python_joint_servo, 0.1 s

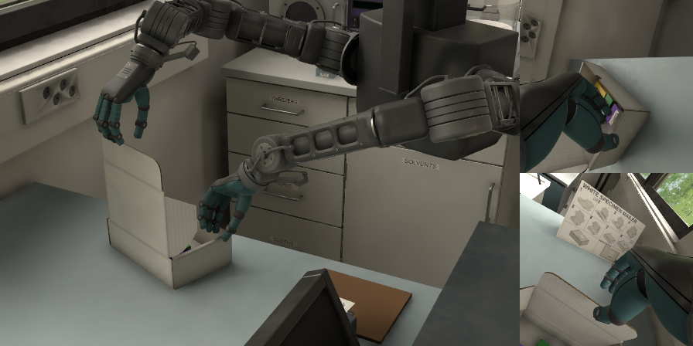R joints 111 37 -95 83 79 -68 41, 672 -156 302, 7 0 -100, 99 14 7, 31, tips 15 24 125, 21 69 125, 4 70 125, -12 70 121. L joints 110 21 -121 101 91 -25 -24, 538 -51 89, 47 2 -88, 10 99 8, 31, tips 15 -24 124, 21 -70 125, 4 -70 125, -12 -70 122. Torso joints 271. Base. Camera 1294 1048 859, -55 -71 -43, -79 62 -1
right.servo_j([1.941, 0.639, -1.659, 1.448, 1.385, -1.192, 0.722])
right.gripper.move(0.031)
right.move_thumb(0.015, 0.024, 0.125)
right.move_index(0.021, 0.069, 0.125)
right.move_middle(0.004, 0.070, 0.125)
right.move_ring(-0.012, 0.070, 0.121)
left.servo_j([1.925, 0.370, -2.106, 1.761, 1.586, -0.434, -0.416])
left.gripper.move(0.031)
left.move_thumb(0.015, -0.024, 0.124)
left.move_index(0.021, -0.070, 0.125)
left.move_middle(0.004, -0.070, 0.125)
left.move_ring(-0.012, -0.070, 0.122)
torso.move(0.271)
base.move(0.000, 0.000, 0.000)

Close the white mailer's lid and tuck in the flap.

right.move_index(0.021, 0.070, 0.125)
right.move_ring(-0.012, 0.071, 0.122)
left.servo_j([1.898, 0.341, -2.121, 1.722, 1.543, -0.417, -0.370])
left.gripper.move(0.030)
left.move_index(0.020, -0.070, 0.125)
